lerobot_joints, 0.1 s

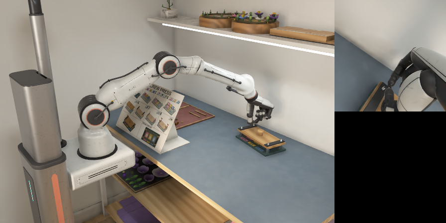R joints 19 56 58 13 35 -41, 870 -215 65, 3 1 -100, 100 -4 3, 0, tips 25 50 155, 26 79 157, 9 63 92, -14 60 82, -31 59 74. Torso joints 516. Base. Camera -478 -1168 799, 57 72 -38, 78 -62 -1
{"j1.pos": 19.2, "j2.pos": 55.8, "j3.pos": 58.1, "j4.pos": 12.8, "j5.pos": 35.2, "j6.pos": -41.2, "grip.pos": 0, "thumb_x.pos": 24.5, "thumb_y.pos": 50.3, "thumb_z.pos": 154.8, "index_x.pos": 26.1, "index_y.pos": 79.1, "index_z.pos": 157.0, "middle_x.pos": 9.1, "middle_y.pos": 63.0, "middle_z.pos": 91.8, "ring_x.pos": -14.1, "ring_y.pos": 59.8, "ring_z.pos": 81.6, "little_x.pos": -30.8, "little_y.pos": 58.7, "little_z.pos": 74.2, "t1.pos": 516.5, "forward.pos": 0.0, "left.pos": 0.0, "turn_left.pos": 0.0}

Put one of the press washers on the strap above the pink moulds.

{"j1.pos": 18.9, "j2.pos": 55.6, "j3.pos": 58.6, "j4.pos": 12.8, "j5.pos": 34.8, "j6.pos": -40.8, "grip.pos": 0, "thumb_x.pos": 25.3, "thumb_y.pos": 55.3, "thumb_z.pos": 152.7, "index_x.pos": 26.8, "index_y.pos": 74.6, "index_z.pos": 154.9, "middle_x.pos": 9.1, "middle_y.pos": 63.0, "middle_z.pos": 91.7, "ring_x.pos": -14.3, "ring_y.pos": 60.1, "ring_z.pos": 81.4, "little_x.pos": -30.3, "little_y.pos": 58.7, "little_z.pos": 74.1, "t1.pos": 516.5, "forward.pos": 0.0, "left.pos": 0.0, "turn_left.pos": 0.0}
